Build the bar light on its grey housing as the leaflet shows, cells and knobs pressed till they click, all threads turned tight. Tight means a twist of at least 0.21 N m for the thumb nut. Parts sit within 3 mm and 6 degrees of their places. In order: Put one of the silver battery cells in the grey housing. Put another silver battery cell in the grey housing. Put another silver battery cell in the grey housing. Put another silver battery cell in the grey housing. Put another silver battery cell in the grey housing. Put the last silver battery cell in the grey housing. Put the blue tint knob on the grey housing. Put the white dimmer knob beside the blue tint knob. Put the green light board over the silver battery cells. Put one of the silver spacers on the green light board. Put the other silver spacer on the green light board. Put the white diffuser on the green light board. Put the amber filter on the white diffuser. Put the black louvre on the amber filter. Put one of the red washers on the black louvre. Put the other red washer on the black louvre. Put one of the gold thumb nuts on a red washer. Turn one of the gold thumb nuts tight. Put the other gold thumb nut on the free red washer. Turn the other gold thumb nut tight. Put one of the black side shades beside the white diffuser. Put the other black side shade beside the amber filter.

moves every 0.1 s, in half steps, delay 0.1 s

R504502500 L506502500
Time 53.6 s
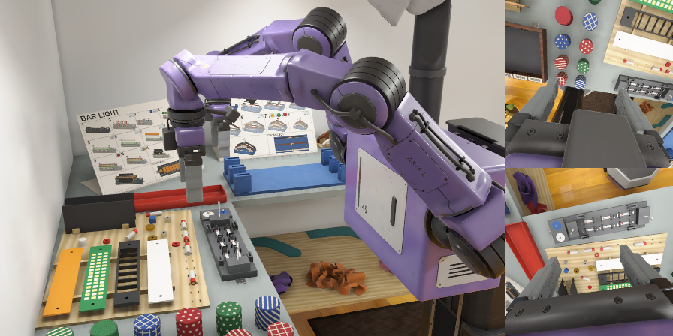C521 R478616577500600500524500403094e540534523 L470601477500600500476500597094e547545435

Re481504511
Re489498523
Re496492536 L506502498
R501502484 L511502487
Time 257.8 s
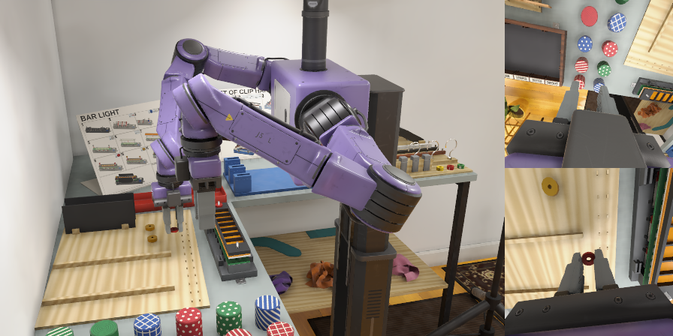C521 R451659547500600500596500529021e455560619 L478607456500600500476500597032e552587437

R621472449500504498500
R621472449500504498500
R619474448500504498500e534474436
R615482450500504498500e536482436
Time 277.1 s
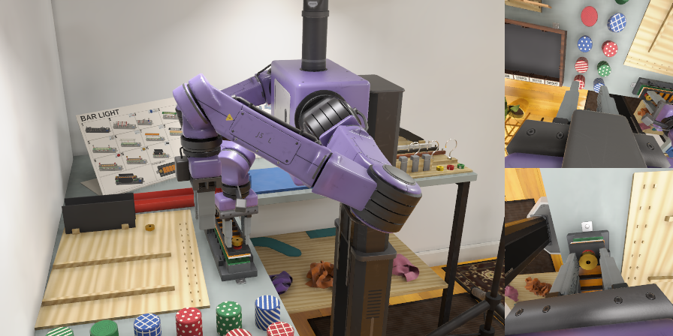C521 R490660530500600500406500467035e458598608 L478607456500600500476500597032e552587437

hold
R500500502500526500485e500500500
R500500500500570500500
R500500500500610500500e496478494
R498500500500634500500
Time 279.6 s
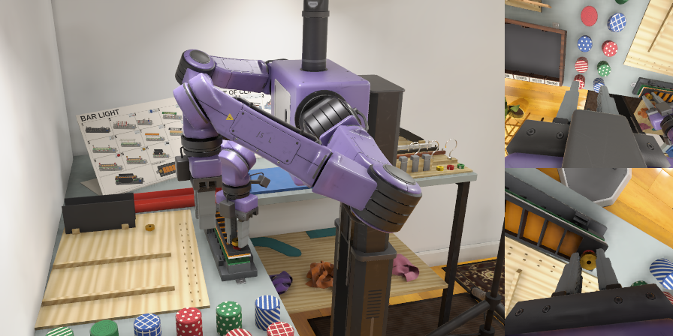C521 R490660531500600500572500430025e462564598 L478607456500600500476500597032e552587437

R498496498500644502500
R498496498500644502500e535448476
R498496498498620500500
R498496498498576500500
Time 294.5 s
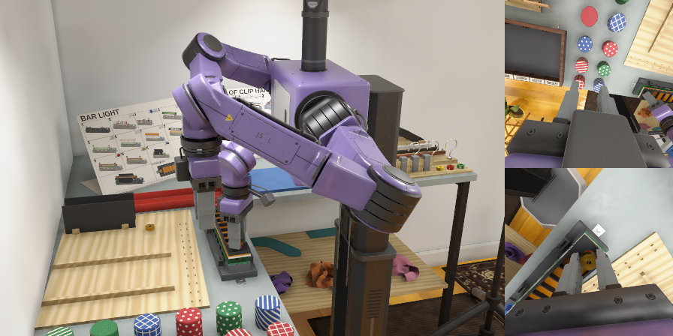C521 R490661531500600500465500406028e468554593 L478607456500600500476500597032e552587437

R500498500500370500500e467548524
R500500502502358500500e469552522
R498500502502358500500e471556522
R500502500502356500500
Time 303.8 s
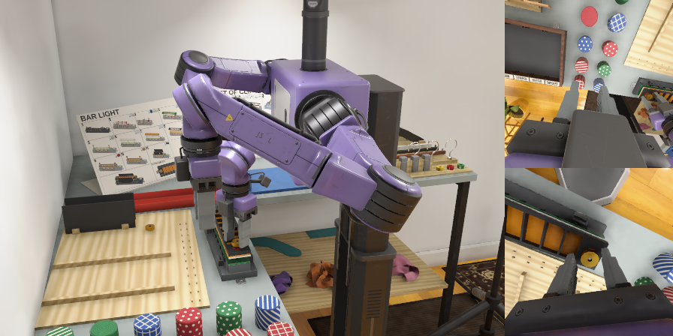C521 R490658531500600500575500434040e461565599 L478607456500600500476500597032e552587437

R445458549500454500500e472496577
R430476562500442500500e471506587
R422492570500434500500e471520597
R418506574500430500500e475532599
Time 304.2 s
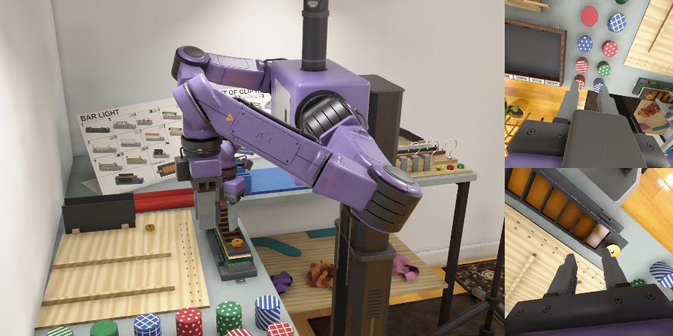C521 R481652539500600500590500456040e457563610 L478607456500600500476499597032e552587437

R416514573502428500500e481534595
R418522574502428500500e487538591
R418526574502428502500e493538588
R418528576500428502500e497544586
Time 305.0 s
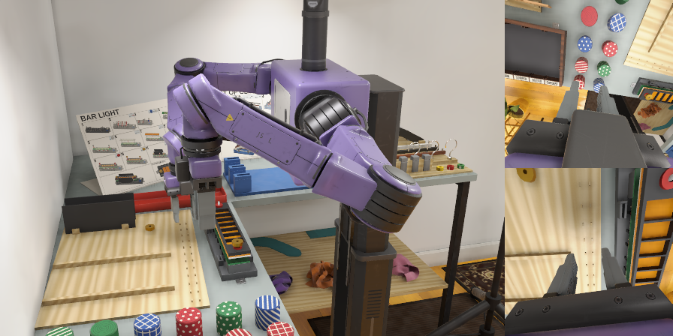C521 R453659563500600499593500537040e453576642 L478607456500600500476500597032e552588437

R418530574502428500500
R418528574500428500500
R418528574500428500500e519532553
R418528574500428500500e519534547
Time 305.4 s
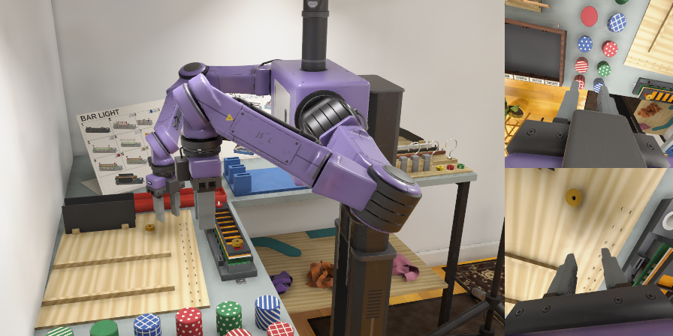C521 R437664577501600500566500575040e456583654 L478607456500600500476500597032e552587437

R422528570500432502500
R433524560500440502500
R451518545500456500500
R473508525500474500500
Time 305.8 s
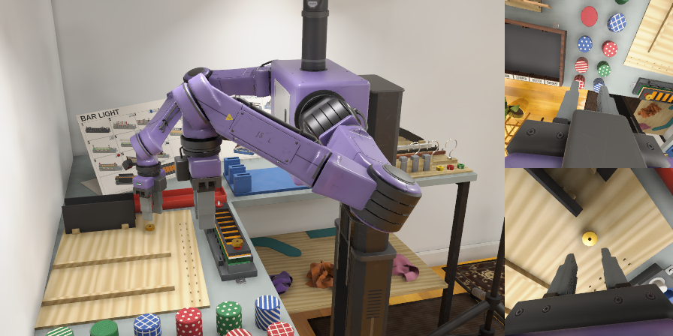C521 R425668587500600500536500593040e459587660 L478607456500600500476500597032e552587437

hold
R498500502
hold
hold
R500518498
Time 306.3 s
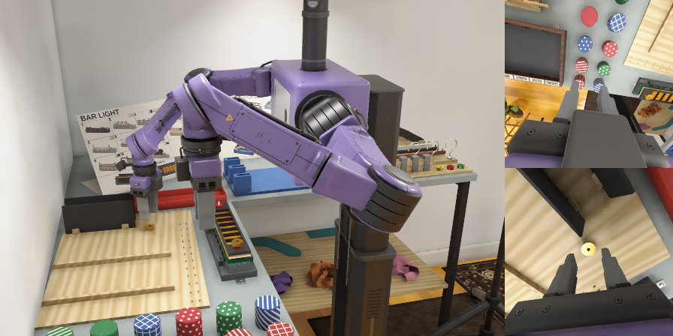C521 R424669589500600500532500595040e459587660 L478607456500600500476500597032e552587437

R500536498500502502500
R502550498
R500552500e501530490
R502544500
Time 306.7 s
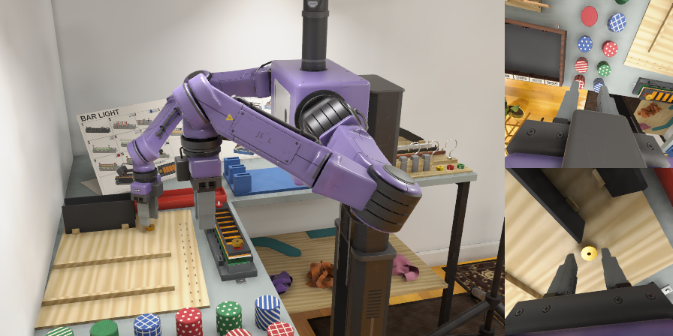C521 R424674588500600500532500595040e459589659 L478607456500600500476500597032e552587437

R500532500500500500500
hold
hold
R500502500
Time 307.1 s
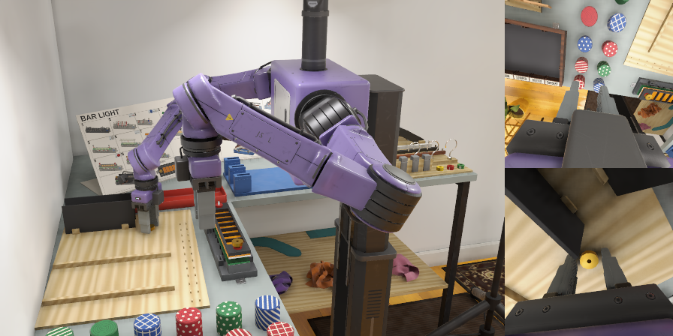C521 R424680588500600500532500595040e459593658 L478607456500600500476500597032e552587437

hold
hold
R500500500500500500460
hold
hold
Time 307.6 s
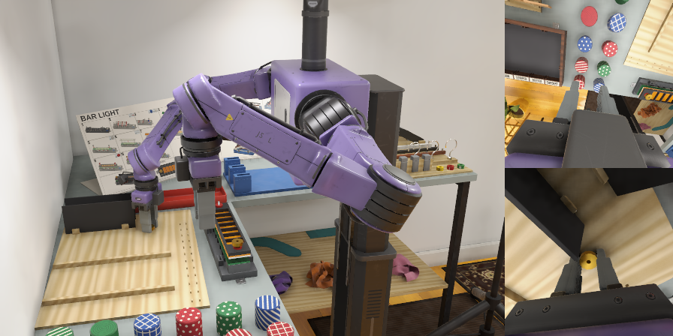C521 R424680588500600500532500595027e459593658 L478607456500600500476500597032e552587437

hold
R500496500
R500488500
R508472502500494500500
R520452501500484500500
R542440502500470500500e508474529
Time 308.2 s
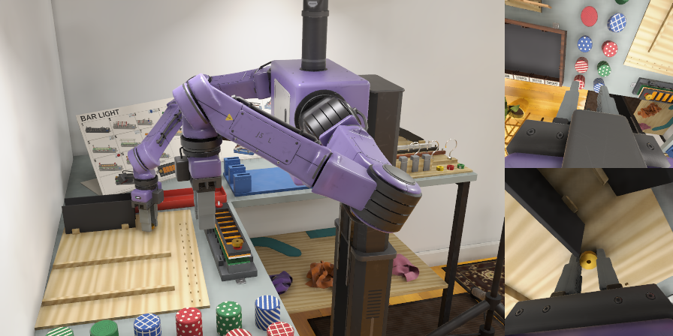C521 R424678588500600500532500595027e459592658 L478607456500600500476500597032e552587437

R564438504500452500500e514476537
R582444505500440498500e518480541
R588450505500432498500e518478539
R590456505502430498500e516482533
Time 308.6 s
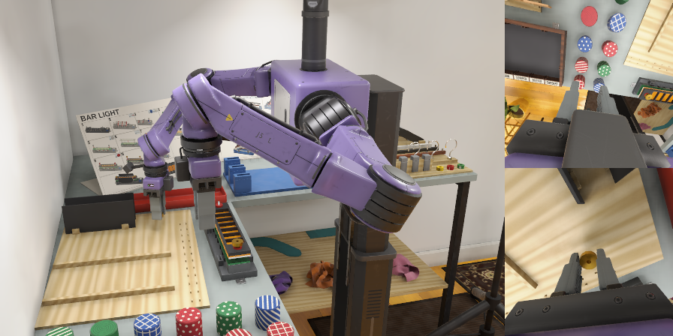C521 R433668589499600499509501600027e461587664 L478607456500600500476500597032e552587437

R592460505502430500500e516488529
R592462505500430500500
R592464505500430500500
R592464507500430498500
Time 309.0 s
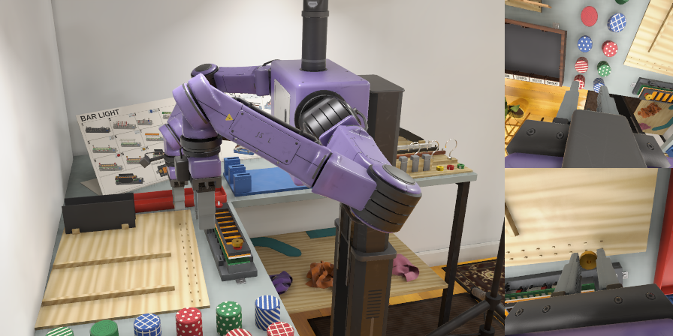C521 R448661590499600500469500595027e464585670 L478607456500600500476500597032e552587437

R594464505502430498500
R592468505502432498500e507494510
R588476505500432498500
R576492504500442498500
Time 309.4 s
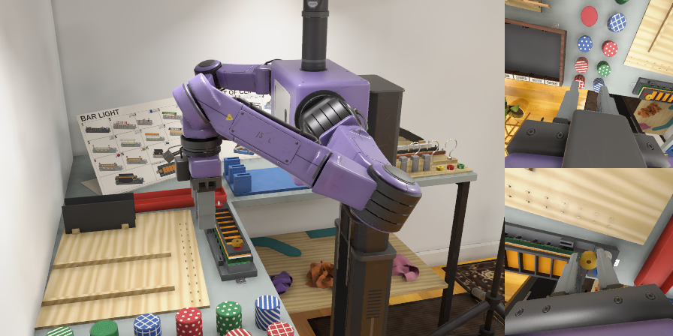C521 R463655591499600500434500575027e466582673 L478607456500600500476500597032e552587437

R558510503500456498500
R538520502500472500500
hold
R506508500500494500500
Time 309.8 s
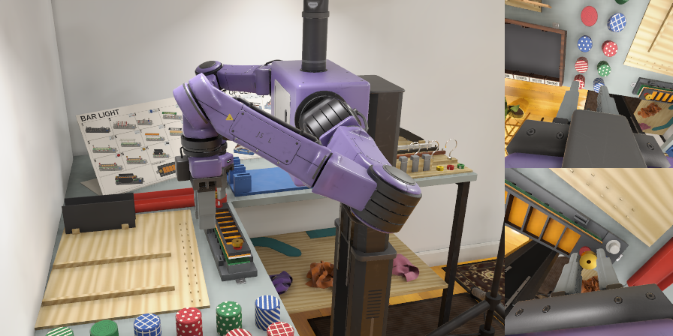C521 R474655591500600500416500554027e466584673 L478607456500600500476500597032e552588437

hold
hold
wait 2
R500504498
R502508498
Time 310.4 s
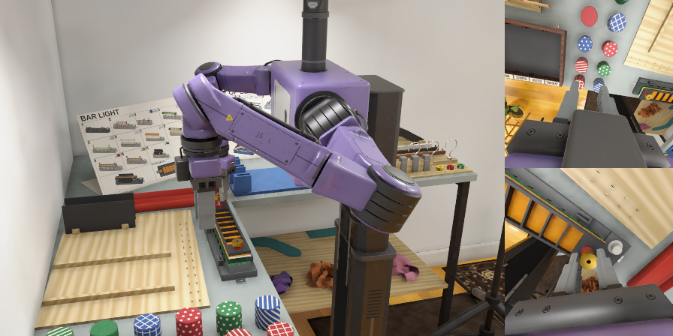C521 R475657591500600500414500551027e466585673 L478607456500600500476500597032e552588437

R502512498
R500514498
R500514498
R500512500
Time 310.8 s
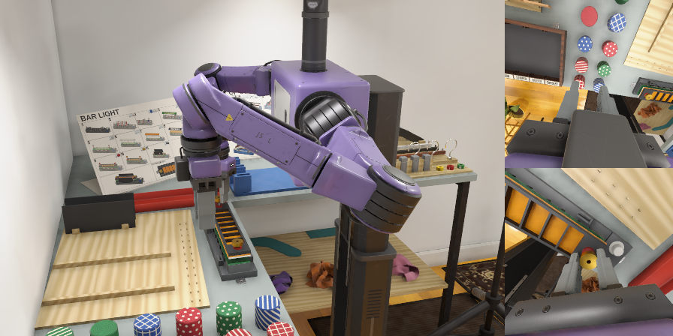C521 R475658591500600500414500552027e466585673 L478607456500600500476500597032e552588437

R500508500
hold
R500500500
hold
hold
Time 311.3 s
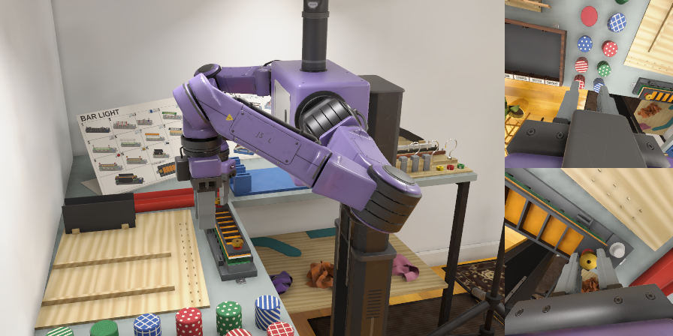C521 R475660591500600500414500552027e466586672 L478607456500600500476500597032e552588437

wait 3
R500500500498546500500
R502500500498594500500e500492500
R502500500498630500500
R502500500500640500500e496492496
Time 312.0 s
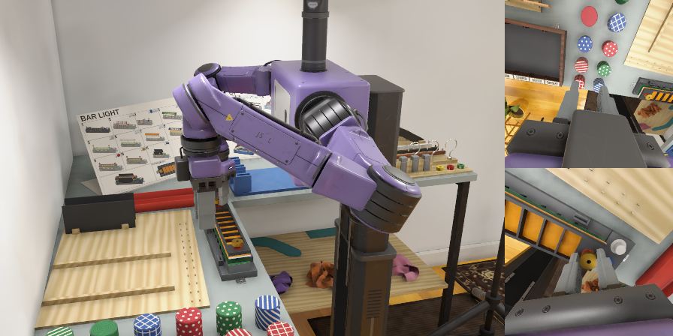C521 R475660591500600499427500568027e466585673 L478607456500600500476500597032e552588437

R502500500500642500500
R502500500500644500500e496492498
R502500500498646500500
R504500500498646500500e498492496
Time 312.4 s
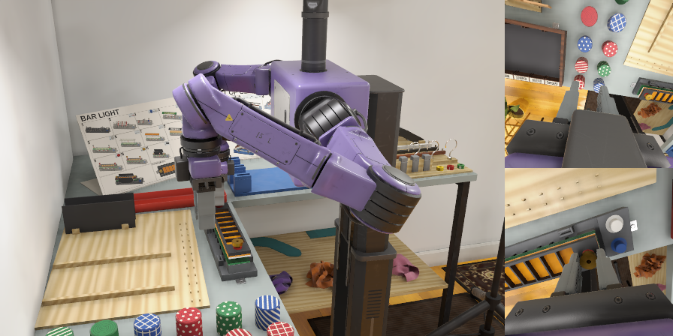C521 R475660591499600500510500600027e465583672 L478607456500600500476500597032e552588437

R504500500498644500500
R504500500498644500500e498494494
R504500500498644500500
R504500500498644500500e498494496
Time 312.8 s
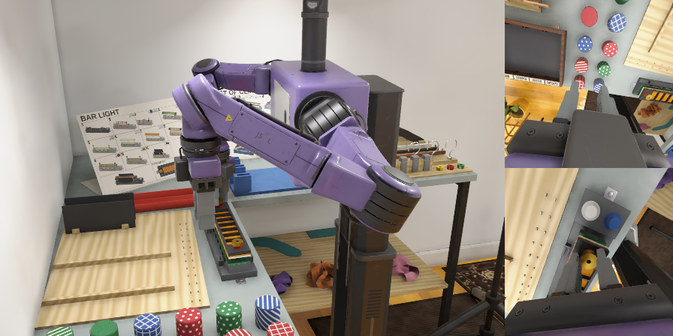C521 R475660591499600500580501560027e464581671 L478607456500600500476500597032e552588437

R504500498498644500500
R504500498498644500500e496492494
R504500498498644500500
R504500498498644500500e498494494
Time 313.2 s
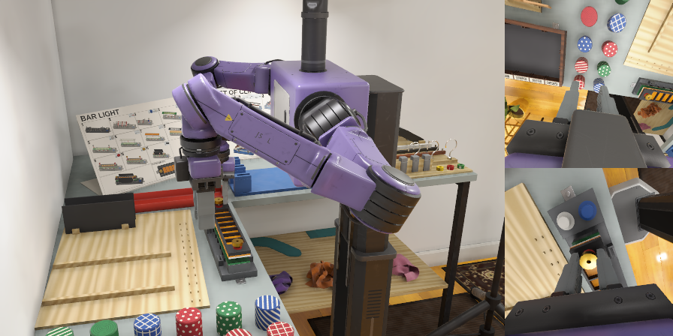C521 R475660591499600500600501491027e463579670 L478607456500600500476500597032e552588437

R504500498498644500500
R504500498500646500500e496492494
R504500498500646500500
R502500496500646500500e494488494
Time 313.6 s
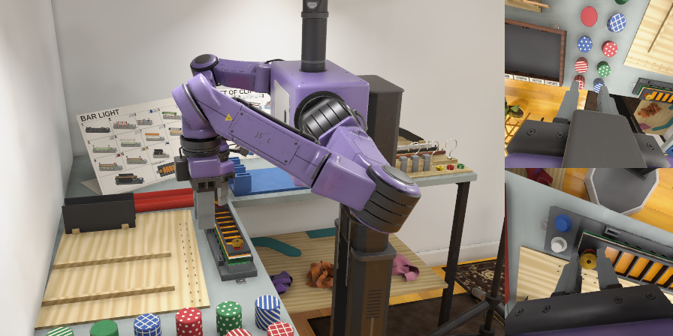C521 R475660591500600500560501420027e463577669 L478607456500600500476500597032e552588437

R502500496498644500500
R502500496498638500500e498490494
R502500496498606500500
R502500496500570500500
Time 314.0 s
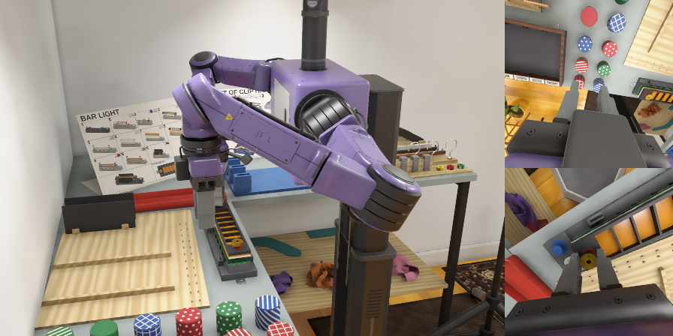C521 R475660591500600501473500404027e462575668 L478607456500600500476500597032e552587437

R502500496500540500500
R502500496498530500500e502506500
R502500496498526500500
R502500496498526500500
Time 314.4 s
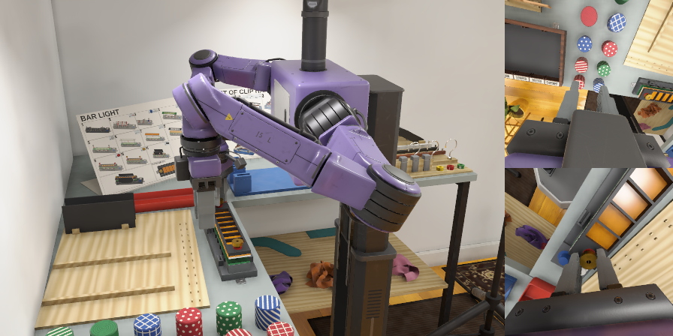C521 R475660591500600501448501415027e463574668 L478607456500600500476500597032e552588437

R502500496498524500500
R502500496498524500500
R502500496498524500500
R511500487498522498500e488452469
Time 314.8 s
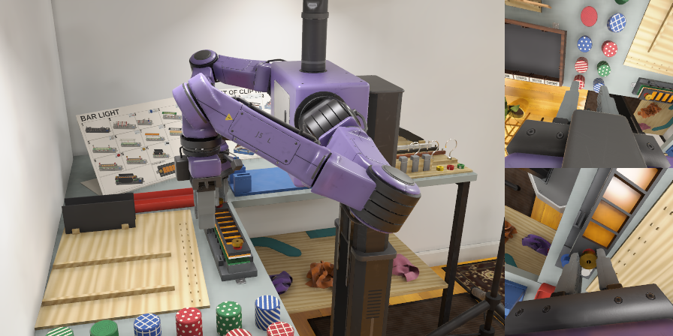C521 R475660591500600501438501422027e462574668 L478607456500600500476500597032e552588437

R509500488498522498500e486370419
R511500491498526498500e504286350
R502500496500534498500e541262304
R500498500502540500500e569298297
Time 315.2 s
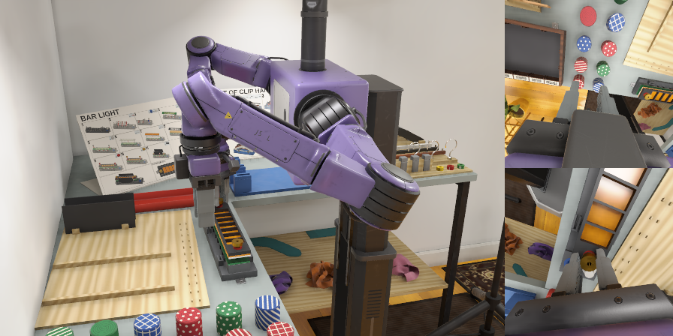C521 R476660590501600499426500432026e462547649 L478607457500600500476500597032e552587437

R498498502502542502500e580362326
R498496502500540502500e572414364
R498496502500540502500e560444395
R498496502500538502500e551462417
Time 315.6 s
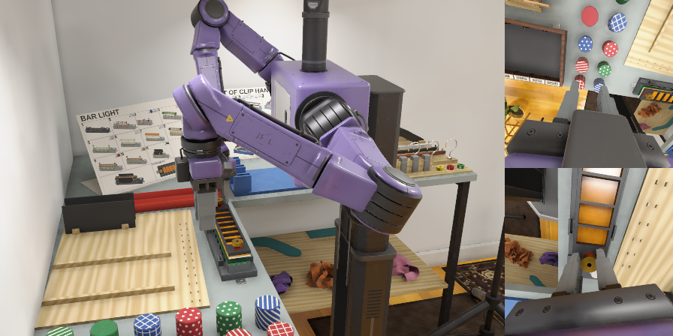C521 R476660590501600500414501449025e471530628 L478608455500600500476500597032e552588437

R498496502500534502500
hold
hold
hold
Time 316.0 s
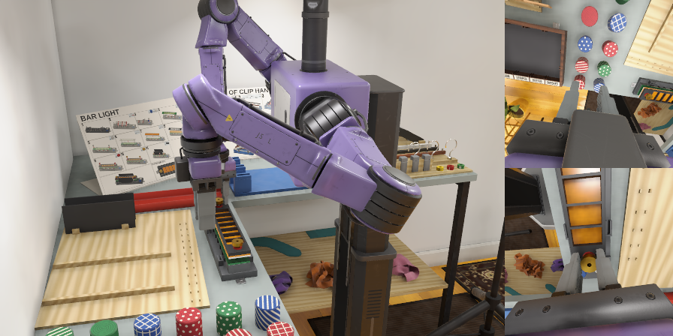C521 R475660590501600500405501467025e477526618 L478608456500600500476500597032e552588437

hold
R500500502500500500500
hold
hold
hold
R500500502500500500500
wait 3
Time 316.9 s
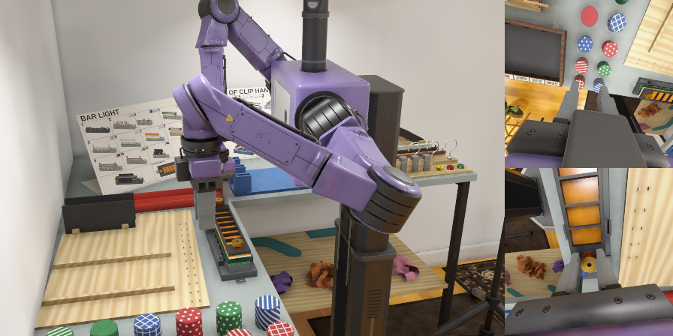C521 R475660590501600499405501469025e477526618 L478607456500600500476500597032e552588437

hold
R500498502500452502510e507496490
R500498504500406502500e506496494
R500496504500368502500
R500498502502358502500
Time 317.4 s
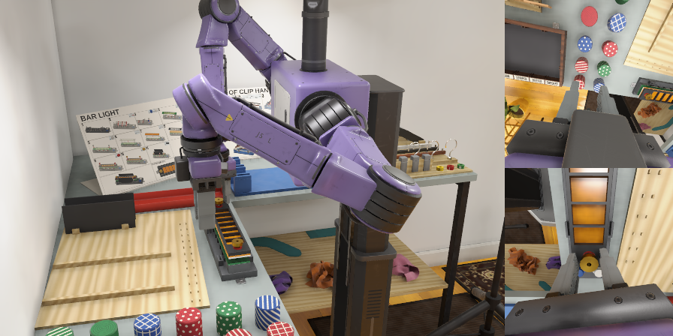C521 R475660591501600500413500450035e478525617 L478607456500600500476500597032e552587437

R500498500500356500500e465524560
R498500500500356500500e460530566
R498500500500356500500e460534570
R498502502500356500500
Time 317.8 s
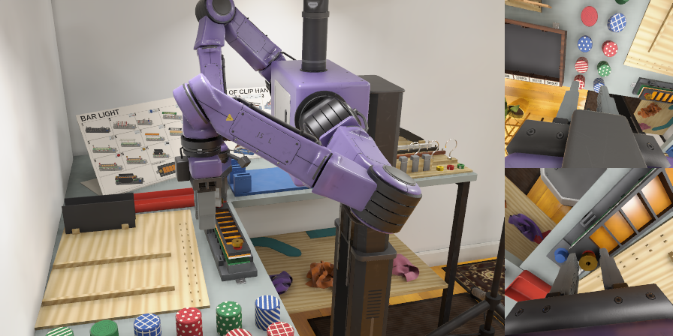C521 R475660591500600500478500403035e474528625 L478607456500600500476500597032e552588437

R500500500502356502500e471534556
R500500500500356500500
R500500500500356500500
R500500500500356500500e482530541
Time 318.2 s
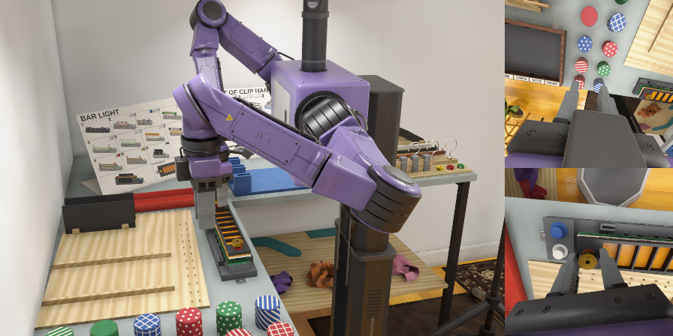C521 R475660591500600500557500418035e468534635 L478607456500600500476500597032e552588437

R500500500500356502500
R500500500500356502500e486528535
R502500500502356500500
R500500500502356500500e488528531
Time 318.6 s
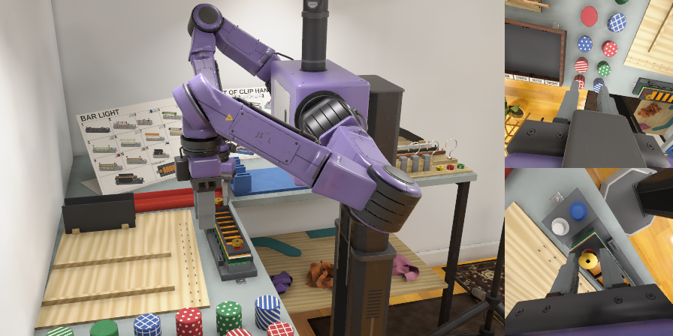C521 R475660591499600500600501498035e465540643 L478607456500600500476500597032e552588437

R500500500502356500500
R500500500500356500500e492528532
R500500502500356500500
R500500502500356500500e494526530
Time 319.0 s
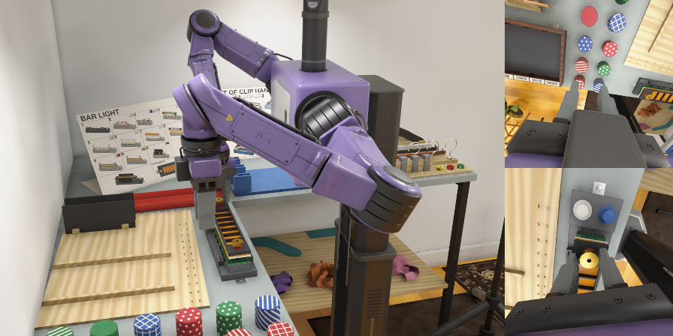C521 R475660591500600500576500565035e464543646 L478607456500600500476500597032e552588437

R500500500500356500500
R502500500500356500500e493524524
R500500500500356500500
R500500500500356500500e495524522
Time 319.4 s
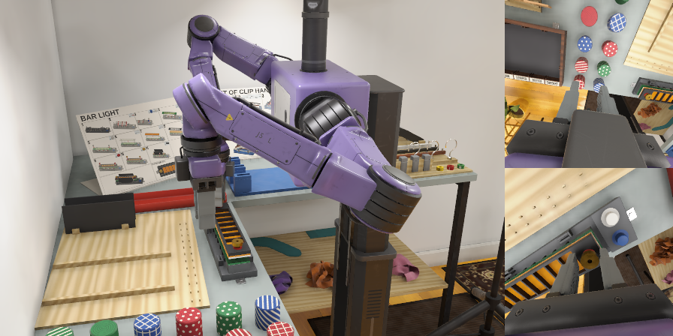C521 R475660591500600500493500600035e463548651 L478607456500600500476500597032e552587437

R500500500500356500500
R502500500500364500500e497524520
R500500500500402500500
R500500500
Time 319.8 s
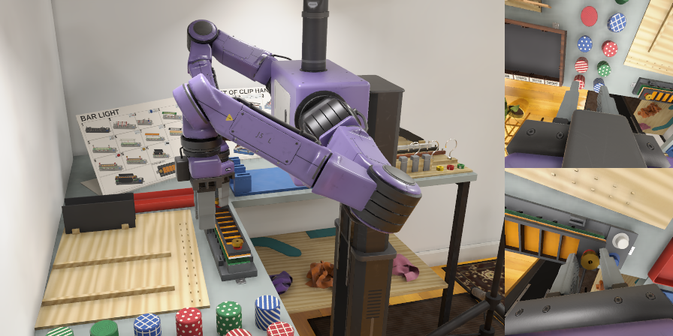C521 R475660591500600500429500570035e462550653 L478607456500600500476500597032e552588437

R500500500500482500500
hold
hold
R500500500500546500485
